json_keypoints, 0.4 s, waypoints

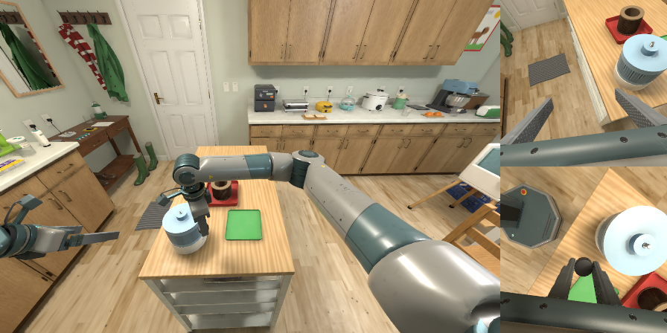R 535 53 178, 0 0 -100, 97 24 0, 35. L 573 387 217, 57 -24 -79, -39 -92 0, 128. Base. Camera 141 -19 703, 79 -20 -58, -25 -97 0
{"right": {"points": [534.4, 53.2, 298.2, 508.2, 46.9, 178.1, 561.4, 60.1, 178.3]}, "left": {"points": [504.3, 415.4, 311.0, 544.2, 318.6, 216.8, 601.1, 454.9, 216.5]}, "base": [0.0, 0.0, 0.000]}

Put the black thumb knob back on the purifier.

{"right": {"points": [565.4, 80.8, 355.4, 546.4, 68.9, 235.4, 584.3, 93.3, 235.4]}, "left": {"points": [504.3, 415.7, 311.0, 544.2, 318.8, 216.8, 601.1, 455.1, 216.5]}, "base": [0.0, -0.1, 0.000]}
